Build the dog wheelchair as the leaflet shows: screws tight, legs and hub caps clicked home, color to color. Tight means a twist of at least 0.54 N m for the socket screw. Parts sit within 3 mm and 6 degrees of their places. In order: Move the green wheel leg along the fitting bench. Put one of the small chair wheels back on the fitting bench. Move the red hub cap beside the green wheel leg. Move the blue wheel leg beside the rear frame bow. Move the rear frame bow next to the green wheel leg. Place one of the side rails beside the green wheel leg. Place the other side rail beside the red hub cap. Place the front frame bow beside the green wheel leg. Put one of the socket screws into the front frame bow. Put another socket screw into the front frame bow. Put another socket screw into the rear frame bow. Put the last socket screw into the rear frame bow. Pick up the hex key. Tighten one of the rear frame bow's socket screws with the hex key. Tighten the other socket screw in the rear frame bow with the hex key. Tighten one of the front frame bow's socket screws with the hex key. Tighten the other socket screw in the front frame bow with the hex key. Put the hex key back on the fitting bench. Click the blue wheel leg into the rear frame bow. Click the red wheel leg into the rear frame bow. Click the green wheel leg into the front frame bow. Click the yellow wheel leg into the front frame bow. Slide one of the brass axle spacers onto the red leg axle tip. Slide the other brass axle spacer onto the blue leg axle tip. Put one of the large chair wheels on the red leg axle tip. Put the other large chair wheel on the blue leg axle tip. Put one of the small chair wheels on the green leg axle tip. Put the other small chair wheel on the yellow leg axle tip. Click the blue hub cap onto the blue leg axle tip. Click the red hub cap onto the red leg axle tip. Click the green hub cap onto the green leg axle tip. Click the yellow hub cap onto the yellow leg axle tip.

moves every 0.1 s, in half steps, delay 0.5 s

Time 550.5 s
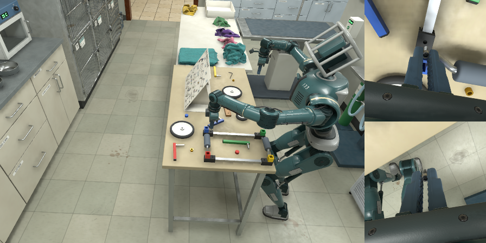C541 R644723644501600500530500595008e704690682 L553748524500600499497499400008e607683473

hold
hold
L499504499
L499508499
L500512500
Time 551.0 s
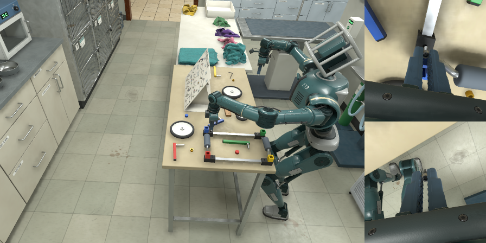C541 R644723644501600500530500595008e704690682 L553751524501600496497496400008e606684474

L500510500
L500510500
L500500500
hold
hold
hold
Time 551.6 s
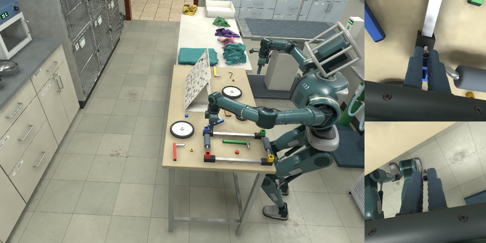C541 R644723644501600500530500595008e704690682 L553752524501600496497496400008e606685474

hold
hold
L501494499
L501488499499498501500
L500490500
